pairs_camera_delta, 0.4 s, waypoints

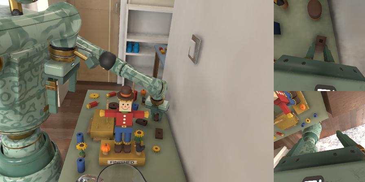R -208 18 581, -17 86 48, -12 47 -87, 110. L 104 136 1065, 5 73 68, 90 26 -35, 27. Base. Camera 635, 8 -87 -48

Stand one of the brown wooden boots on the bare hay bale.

R: position x=+0 y=+0 z=+0 | L: position x=+0 y=-4 z=-2 rotation rx=+0.0 ry=+0.0 rz=+0.1 grip=-7 | base forward=+0 left=+0 turn_left=+0.0
